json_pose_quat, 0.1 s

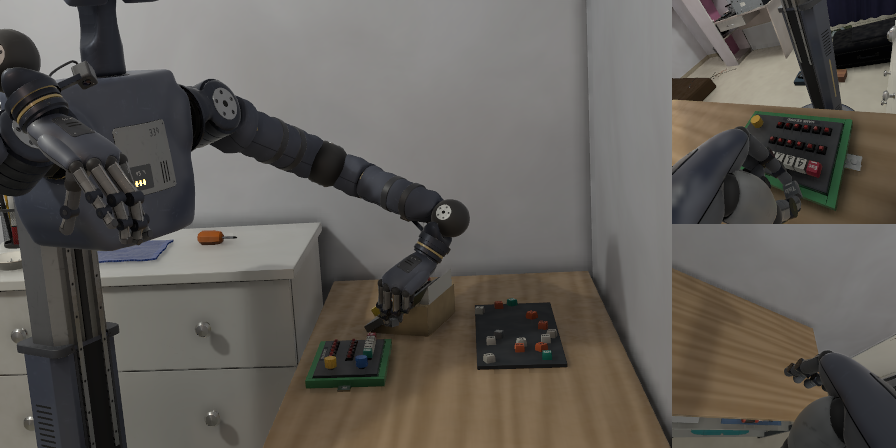R 436 -428 442, 0 0 -100, 100 0 0, 96, tips 15 -12 123, 21 106 124, 4 106 125, -13 107 122, -28 104 102. L 335 409 72, -23 9 -97, 37 93 0, 5, tips 15 -33 125, 15 -61 126, 6 -44 69, -10 -41 62, -21 -40 56. Base. Camera 1296 -1282 675, -53 83 -21, 85 52 -7
{"right": {"position": [0.436, -0.428, 0.442], "rotation": [0.000, -0.707, -0.707, 0.000], "gripper": 0.096, "thumb": [0.015, -0.012, 0.123], "index": [0.021, 0.106, 0.124], "middle": [0.004, 0.106, 0.125], "ring": [-0.013, 0.107, 0.122], "little": [-0.028, 0.104, 0.102]}, "left": {"position": [0.335, 0.409, 0.072], "rotation": [0.123, -0.189, -0.974, -0.024], "gripper": 0.005, "thumb": [0.015, -0.033, 0.125], "index": [0.015, -0.061, 0.126], "middle": [0.006, -0.044, 0.069], "ring": [-0.010, -0.041, 0.062], "little": [-0.021, -0.040, 0.056]}, "base": [0.000, 0.000, 0.000]}

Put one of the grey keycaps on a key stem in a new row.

{"left": {"position": [0.287, 0.392, 0.071], "rotation": [0.117, -0.407, -0.904, -0.054], "gripper": 0.000, "thumb": [0.015, -0.037, 0.124], "index": [0.015, -0.057, 0.125], "middle": [0.006, -0.044, 0.070]}}
